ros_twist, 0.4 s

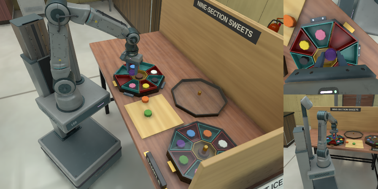R 270 317 78, 0 0 -100, -96 -27 0, 39. Base. Camera 914 -368 790, -46 56 -69, 75 66 3

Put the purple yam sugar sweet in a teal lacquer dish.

twist: {linear: {x: -0.155, y: 0.021, z: -0.014}, angular: {x: 0.00, y: -0.01, z: 0.12}}
gripper: {position: 0.038}
cmd_vel: {linear: {x: 0.000, y: 0.000}, angular: {z: 0.000}}
